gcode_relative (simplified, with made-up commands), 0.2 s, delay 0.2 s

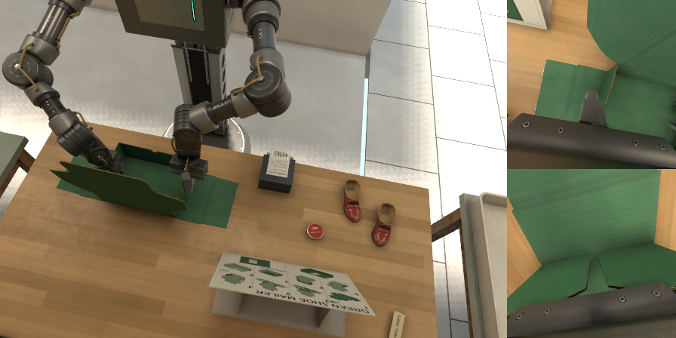R 542 -155 15, 1 5 -100, -100 5 0, 64. L 574 140 125, 34 -2 -94, -5 -100 0, 0. Base. Camera 1002 375 1144, -47 -3 -88, -16 99 5

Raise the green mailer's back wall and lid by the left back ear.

T1 G91 G1 X0.0 Y0.0 Z0.0 A0.0 B0.0 C0.0 S63.9
T2 G91 G1 X-5.2 Y36.8 Z-21.7 A0.2 B4.3 C0.0 S0.0
